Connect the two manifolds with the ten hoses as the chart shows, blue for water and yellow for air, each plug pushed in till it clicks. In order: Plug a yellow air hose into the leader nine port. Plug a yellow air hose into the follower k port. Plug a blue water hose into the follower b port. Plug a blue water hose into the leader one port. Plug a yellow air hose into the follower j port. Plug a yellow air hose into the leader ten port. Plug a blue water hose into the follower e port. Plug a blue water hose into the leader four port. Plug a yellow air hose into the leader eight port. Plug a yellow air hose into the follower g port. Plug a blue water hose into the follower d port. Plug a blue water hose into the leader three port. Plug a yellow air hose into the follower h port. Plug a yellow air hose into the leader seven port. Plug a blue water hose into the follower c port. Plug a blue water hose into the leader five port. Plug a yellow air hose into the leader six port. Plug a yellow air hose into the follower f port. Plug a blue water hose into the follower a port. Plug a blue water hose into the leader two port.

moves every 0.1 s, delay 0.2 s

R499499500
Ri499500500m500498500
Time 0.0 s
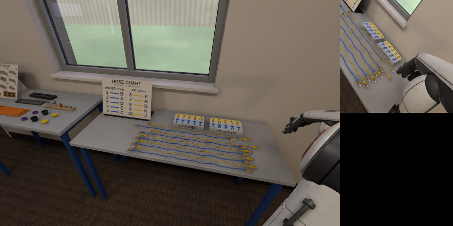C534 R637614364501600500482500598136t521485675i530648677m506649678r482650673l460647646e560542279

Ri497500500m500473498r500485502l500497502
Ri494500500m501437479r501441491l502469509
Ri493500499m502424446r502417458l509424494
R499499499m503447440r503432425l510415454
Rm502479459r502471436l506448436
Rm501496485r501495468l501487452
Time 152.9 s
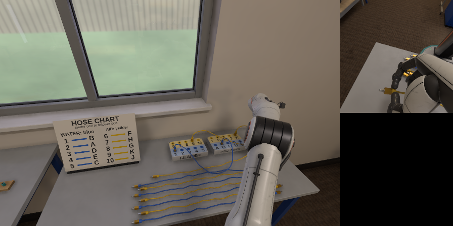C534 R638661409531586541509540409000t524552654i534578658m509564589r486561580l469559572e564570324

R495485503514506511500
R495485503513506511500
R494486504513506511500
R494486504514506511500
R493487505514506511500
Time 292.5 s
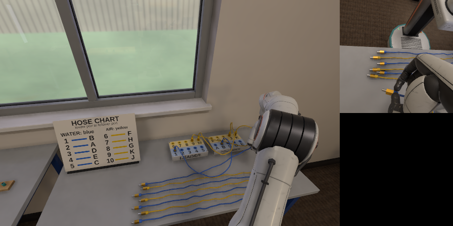C534 R622655395526587543465549420000t524551656i526578658m510564589r486561579l469559572e561557312

R498487504514508508500
R498488505514509508500
R498488506514509508500
R498489506514509508500
R498490507514510508500
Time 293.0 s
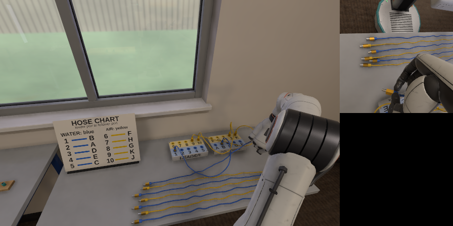C534 R621648399522577560445561443000t524551656i526578658m510564589r486561579l469559572e562551303

R498491509513510509500
R497492510513510509500
R497494510513511508500
R496495511512511508500
R496496511512511508500
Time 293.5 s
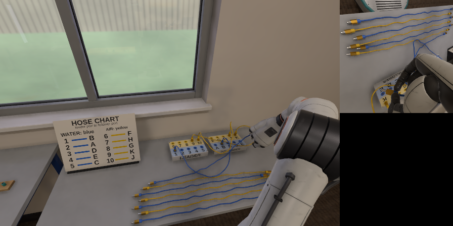C534 R620643405524564573426561471000t524551656i526578658m510564589r486561579l469559572e562548297

R496498512511512509500
R496499512511512509500
R496499513510512509500
R496499513510512508500
R495499514509513508500
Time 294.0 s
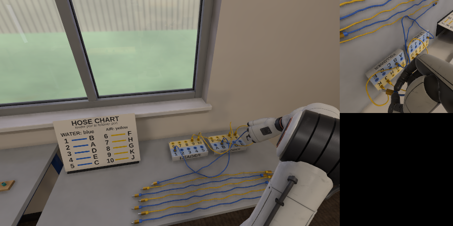C534 R619641413532553579414551501000t524551656i526578658m510565589r486561579l469559572e561547295

R495500514509513509500
R495500515509513509500
R496500515508514508500
R495501516507514509500
R494502517506514509500
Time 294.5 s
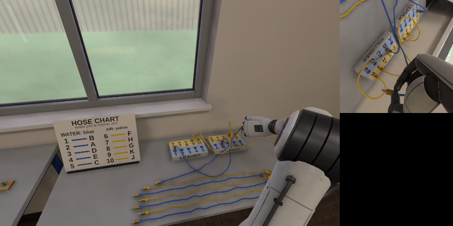C534 R618640421544546577411533531000t524551656i526578658m510564589r486561579l469559572e560547295

R494503517506514509500
R494505518505514509500
R494508518504515510500
R494511517504515510500
R495515515503514510500
